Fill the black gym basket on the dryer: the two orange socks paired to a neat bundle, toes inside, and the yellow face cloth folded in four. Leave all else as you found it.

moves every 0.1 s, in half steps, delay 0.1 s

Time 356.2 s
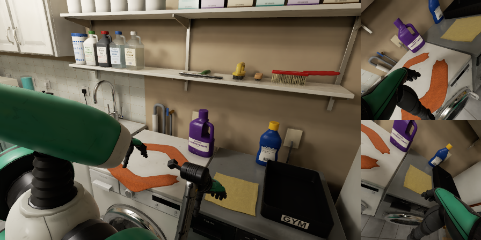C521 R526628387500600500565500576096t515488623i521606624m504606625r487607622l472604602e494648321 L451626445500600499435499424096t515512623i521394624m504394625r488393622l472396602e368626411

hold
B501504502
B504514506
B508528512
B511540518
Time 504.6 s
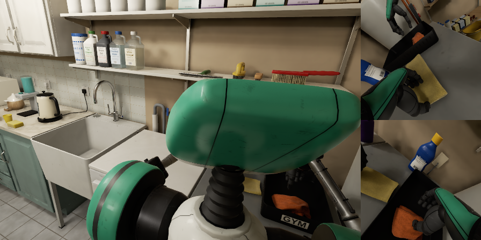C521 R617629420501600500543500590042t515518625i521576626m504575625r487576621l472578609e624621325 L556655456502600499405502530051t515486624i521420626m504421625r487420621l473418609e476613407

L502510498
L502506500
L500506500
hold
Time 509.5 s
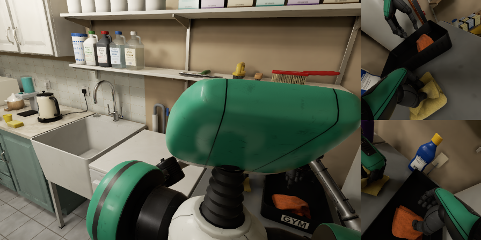C521 R617629420501600500543500590042t515518625i521575626m504575625r487576621l472578609e624621325 L576654450503600499404503527002t516463625i522445627m504447626r488453622l472450610e492610405

L500500500496500484500t498516500i499482500m500482499r499475500l499477500
L504498499496500484500t497521500i496481499m500485499r501482500l502479499
L508498499496498484500t498522500i496482498m500485499r501491499l502487499
L514498496496500488500t499516499i498493499m500492500r501494499
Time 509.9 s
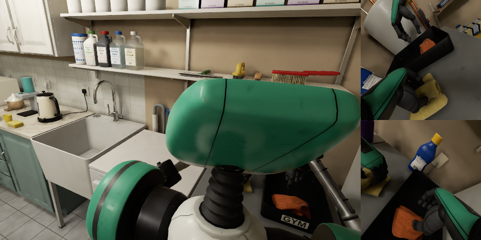C521 R617629420501600500543500590042t515518625i521575626m504575625r487576621l472578609e624621325 L577654450513599496405513527028t516474624i522430626m504431625r487430623l471428610e489613405

L517496494497500492500i500499500m500497500r500496499
L523496493499500494500
L529498492t500501500
L531498492t500498500
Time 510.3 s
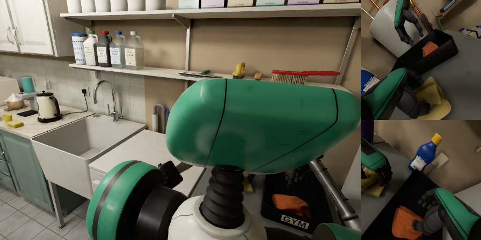C521 R617629420501600500543500590042t515518625i521575626m504575625r487576621l472578609e624621325 L582654449520598494406521526050t514490623i521424625m504425625r488424622l472423610e490614404

L533496492t500497501
L531496492t500496501
L529492492t500495501
L525486493500500500500t500495500
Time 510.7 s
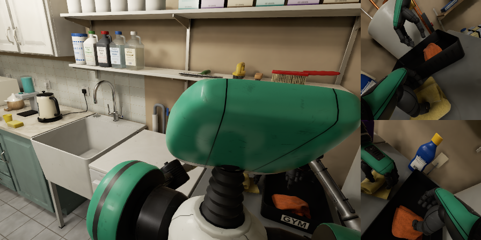C521 R617629420501600500543500590042t515518625i521575626m504575625r487576621l472578609e624621325 L588653447520598494406521526047t515486624i521424625m504425625r488424622l472423610e496612403

L519480493500500502500t500496500
L504470497504500514500
R498500500500500502500 L484458500507498525500
R487500508500498502500 L453454498508492527500e457486524
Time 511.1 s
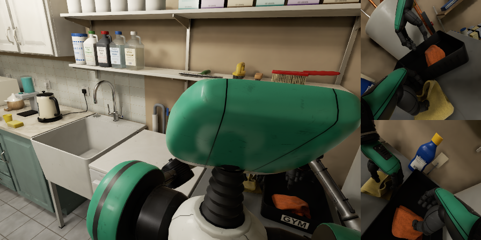C521 R617629420501600500543500590042t515518625i521575626m504575625r487576621l472578609e624621325 L591648446513599496405514527042t515482624i521424625m504425625r488424622l472423610e500608402

R474500518500494502500 L423458494507482521500
R463500527500492500500 L400468489504476512500
R460500532500492500500 L391478484501474504500
R458500532502492500500 L389482482498472502500
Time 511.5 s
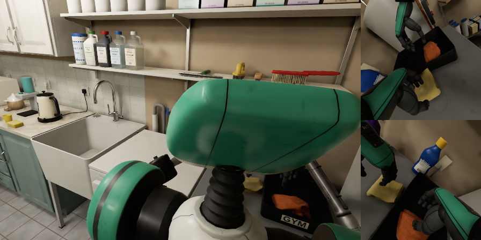C521 R612629424500600499540501592042t515518625i521575626m504575625r487576621l472578609e623621328 L574640445501600501401501514042t515482624i521424625m504425625r488424622l472423610e485609407

R460500532502490500500 L389482482498472500500
R460502532500490500500 L389480482498472500500
R460502532500492500500 L389480482498472500500
R460502532500492500500 L389480482496472501500
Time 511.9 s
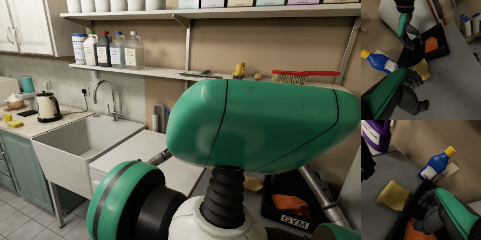C521 R604630430500600500534500594042t515518625i521576626m504575625r487576621l472578609e618620334 L554637442501600502400501496042t515482624i521424625m504425625r488424622l472423610e459615406

R462504531502490500500 L387482483496472501500
R463506529502490500500 L389482484498472500500e390472460
R460516530500492500500 L389480484498472500500
R451536539 L391480486498466500500
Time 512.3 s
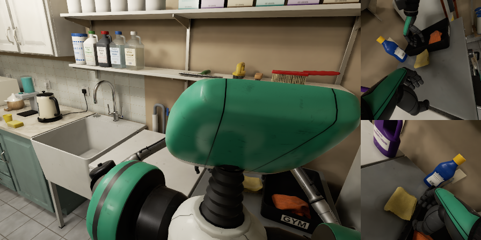C521 R595631437500600500527500596042t515518625i521575626m504575625r487576621l472578609e614619340 L528632438501600501404501473042t515482624i521424625m504425625r488424622l472423610e436612399

R442556546 L395484486498462500500
R447558541 L414488489498464502500
R460548532 L434490491498474502500
R480530517 L465494495500486500500
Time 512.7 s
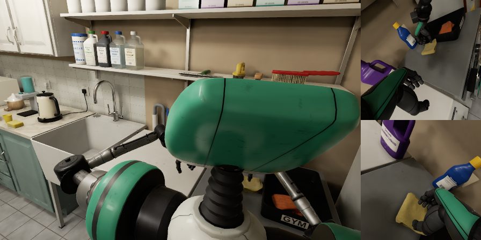C521 R584641446500600499526501597042t515518625i521575626m504575625r487576621l472578609e605620346 L508629436500600500414501449042t515482624i521424625m504425625r488424622l472423610e415599387

hold
R500500500
hold
hold
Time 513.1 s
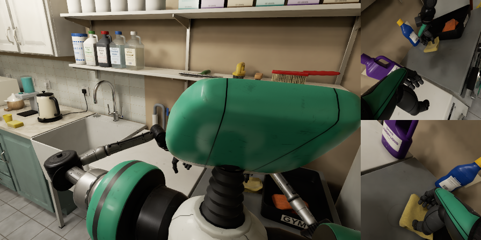C521 R583644447500600500526500597042t515518625i521575626m504575625r487576621l472578609e603621347 L505629435501600501416501446042t515482624i521424625m504425625r488424622l472423610e410593383

hold
R508508497500496500500
R523524493500490502500
R527540492502490502500
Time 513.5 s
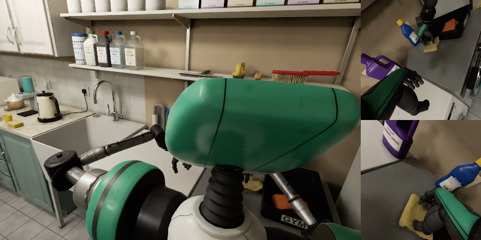C521 R583645447500600500524500597042t515518625i521575626m504575625r487576621l472578609e603621346 L505629435501600501416501446042t515482624i521424625m504425625r488424622l472423610e410593383

R518550496
R504546497
R500526500
R500510500
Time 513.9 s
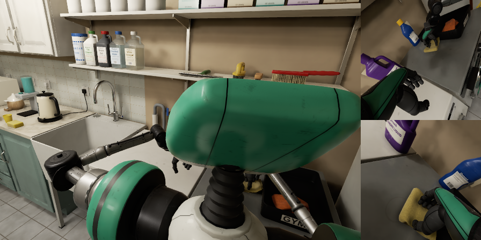C521 R586654447499600501520500598042t515518625i521575626m504575625r487576621l472578609e605625342 L505629435500600501416501446042t515482624i521424625m504425625r488424622l472423610e410593383

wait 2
R500506500498500500500
Rm500501501r500501500
hold
Ri500500499
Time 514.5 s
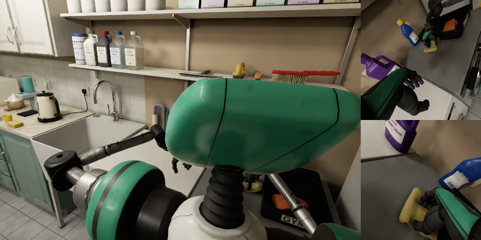C521 R586654447499600501520499598042t515518625i521575626m504575625r487575621l472578609e605625342 L505629435501600501416501446042t515482624i521424625m504425625r488424622l472423610e411593383

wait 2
Rt500505500i500496501m500495500r500495500l500496500
hold
Rt500505500m500495500r500495500l500496500
Rt500505500i500494500m500495500r500495500l500496500
Rt500505500i500493500m500495500r500495500l500495500
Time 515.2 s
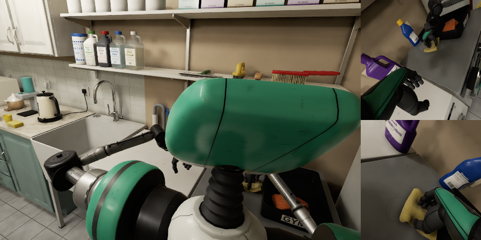C521 R586654447499600501520499598034t515522625i521572626m504571625r487571621l472574609e605625342 L505629435501600501416501446042t515482624i521424625m504425625r488424622l472423610e411593383

Rt500505500i500493500m500495500r500495500l500495500
Rt500505500i500493500m500495500r500495500l500495500
Rt500506500i500493500m500495500r500495500l500495500
Rt500506499i500492499m500495500r500495500l500494500
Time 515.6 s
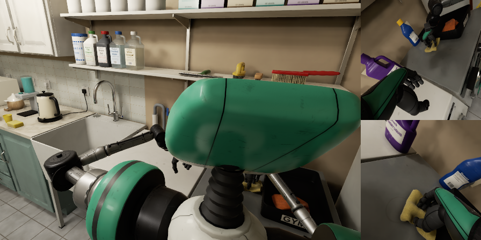C521 R586654447499600501520499598024t515526625i521565626m504565625r487565621l472568609e605625342 L505629435501600501416501446042t515482624i521424625m504425625r488424622l472423610e411593383

Rt500507499i500491499m500495500r500495500l500494500
Rt500507499i500492499m500495500r500495500l500494500
Rt500502500i500492499m500495500r500495500l500494500
Ri500497499m500494500r500495500l501494500
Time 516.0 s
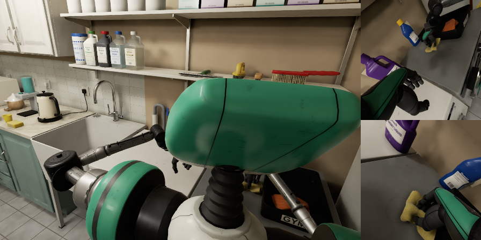C521 R586654447499600501520499598016t515528625i521559626m504560626r487560622l472561610e605625342 L505629435501600501416501446042t515482624i521424625m504425625r488424622l472423610e411593383

Rm500494499r500495500l501494500
Rm500493499r500494500l500494500
Rm500493499r500494500l500494500
Rt502522494i499489496m500494497l500498499
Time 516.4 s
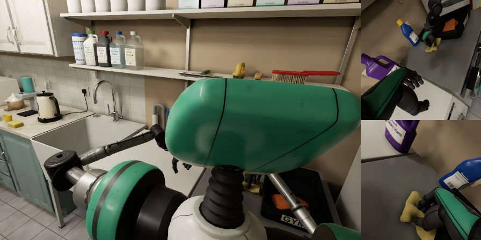C521 R586654447499600501520499598015t514526626i521558626m504556626r487554622l472553610e605625342 L505629435501600501416501446042t515482624i521424625m504425625r488424622l472423610e411593383

Rt504539484i498480492m501491494
Rt507550474i498474488m501487492r500498499
hold
Rl500499500
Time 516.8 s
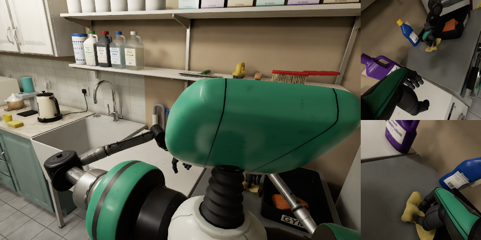C521 R586654447499600501520500598008t513531624i518554625m504555625r487551622l472551609e605625342 L505629435501600501416501446042t515482624i521424625m504425625r488424622l472423610e410593383

Rt507546475i499474487m502485493r501497499l500498500
Rt507547474
Rm500484493
hold
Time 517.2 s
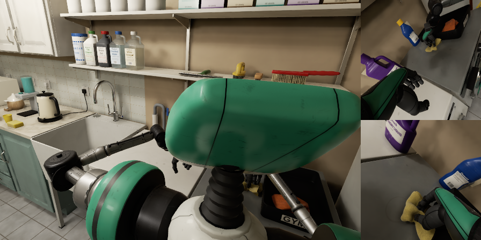C521 R586654447499600501520499598007t516532625i521554626m509554626r487550622l472549609e605625342 L505629435501600501416501446042t515482624i521424625m504425625r488424622l472423610e411593383

R500500500500500500500i497474487
R498482500r500498500
R496458501498500500500
R494432503m496484492
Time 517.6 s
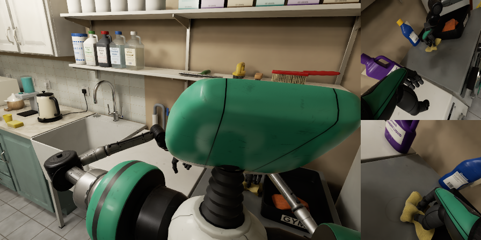C521 R586653447499600501520499598007t516532625i522554626m509554626r487549622l472549609e605625342 L505629435501600501416501446042t515482624i521424625m504425625r488424622l472423610e411593383

R497412504498500498500i497473486
R511406505t506547474
R531408506
R553420507
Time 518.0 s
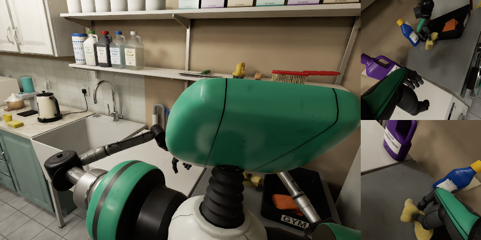C521 R586636447500600500521500598006t516532625i521553626m510554626r487548622l472549609e605618347 L505629435501600501416501446042t515482624i521424625m504425625r488424622l472423610e410593383

R570432507
R569446505t506548473
R557456503
R534472501
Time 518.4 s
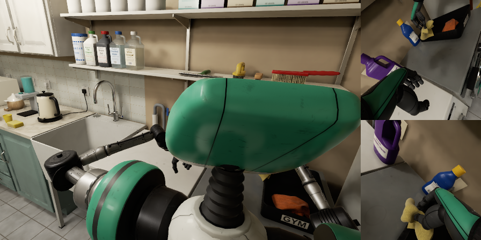C521 R599622449500600499521501598006t516532625i521554626m509554626r487548622l472549609e609610350 L505629435501600501416501446042t515482624i521424625m504425625r488424622l472423610e411593383

R514488502
hold
hold
hold
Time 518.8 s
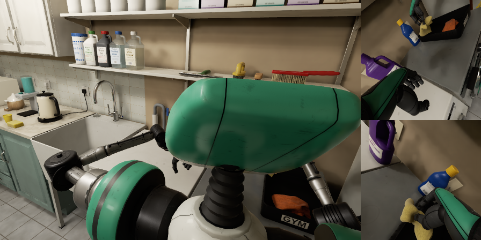C521 R604618449500600499521501598006t516532625i521554626m509554626r487548622l472549609e610607350 L505629435501600501416501446042t515482624i521424625m504425625r488424622l472423610e410593383

hold
hold
hold
hold
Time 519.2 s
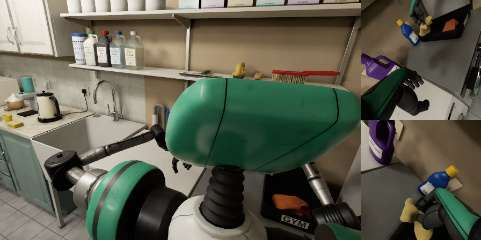C521 R604618449500600499521501598006t516532625i521554626m509554626r487548622l472549609e610607350 L505629435501600501416501446042t515482624i521424625m504425625r488424622l472423610e411593383

hold
hold
R527500503500506500500
R557500507500512500500
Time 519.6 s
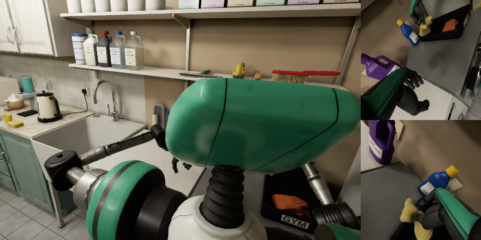C521 R604618449500600499521501598006t516532625i521554626m509554626r487548622l472549609e610607350 L505629435501600501416501446042t515482624i521424625m504425625r488424622l472423610e411593383

R582502511500516500500
R593502514500516500500
R599502515500518500500
R597504515502520500500
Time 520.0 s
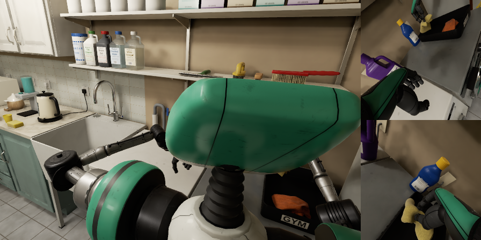C521 R619619452500600499530501595006t515532625i521553626m509554626r487548622l472549609e611603350 L505629435501600501416501446042t515482624i521424625m504425625r488424622l472423610e410593383

R593512514502520500500
R586524513502518500500
R560548508500512498500
R531570504
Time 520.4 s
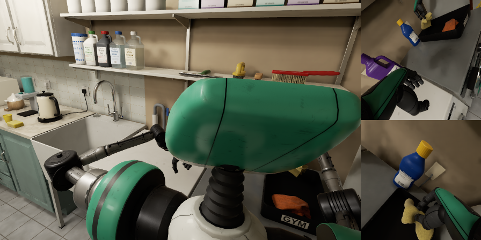C521 R639622455499600500543501590006t514532625i521553626m509554626r487549623l472549609e611596353 L505629435501600501416501446042t515482624i521424625m504425625r488424622l472423610e410593383

R510582499
R499580494
R492572485
R489560477e519550463
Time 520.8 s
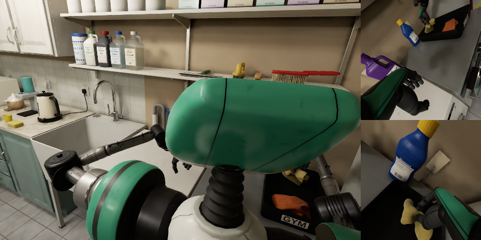C521 R643637454500600499545501589006t514532625i521553626m509554626r487549623l472549609e610601352 L505629435501600501416501446042t515482624i521424625m504425625r488424622l472423610e410593383

R488550469e523550461
R484544468e517548461
R484536470e511542464
R486526474e510530468
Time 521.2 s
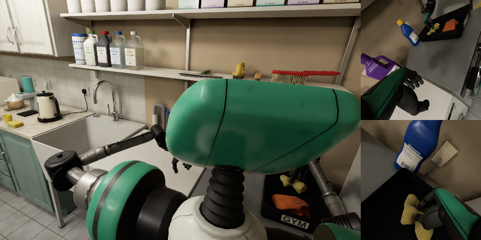C521 R640649449500600500545500589006t514532625i521553626m509554626r487549623l472549609e614612344 L505629435501600500416501446042t515482624i521424625m504425625r488424622l472423610e411593383

R492514483
R497506492
hold
hold
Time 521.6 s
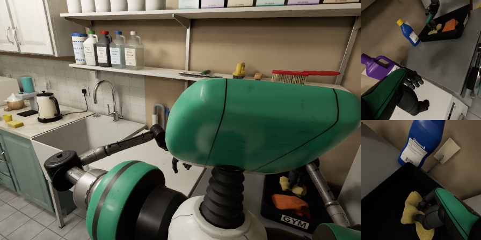C521 R638652445500600500545500589006t514532625i521553626m509554626r487549623l472549609e616616340 L505629435501600501416501446042t515482624i521424625m504425625r488424622l472423610e411593383

Rt507547475i497474487m496485492l500501501
Rt504531488i499490496m495496497r499511502l496511503
Rt501493501i501522502m496517501r498528503l496532502
Rt501465500i499541500m497541499r500544500l500545496
Rt502458499i499538499m499537498r500540497l504535494
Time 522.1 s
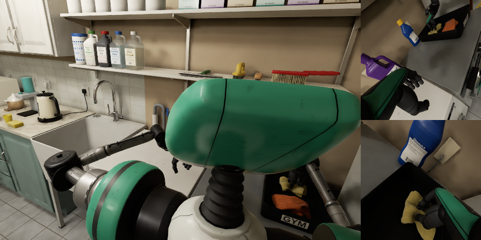C521 R638652445500600500545500589011t513534625i522559627m505561627r486561625l468563612e616616340 L505629435501600501416501446042t515482624i521424625m504425625r488424622l472423610e411593383

Rt502460495i498535494m498529496r504529494l504517495
Rt501484497i499523493m498520495r503516495l502507497
Rt500499500i499515495m499513496r501503499
Rt499506502i500505498r499497501
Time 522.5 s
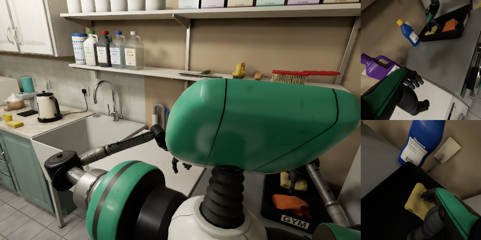C521 R638653445500600500545500589096t516488623i520605623m503603624r488604620l472598606e616616340 L505629435501600501416501446042t515482624i521424625m504425625r488424622l472423610e411593383

Ri501492503m500499501r499495502
Ri501489504m501492503
Ri501491503m501491503
Ri500495502
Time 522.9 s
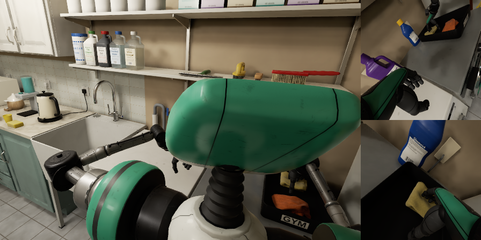C521 R638653445500600500545500589096t515494625i521604624m503606623r488600622l472599605e616616340 L505629435501600501416501446042t515482624i521424625m504425625r488424622l472423610e411593383

Ri500497501m500496501
Ri500497501m500497501
Rm500497501
hold
hold
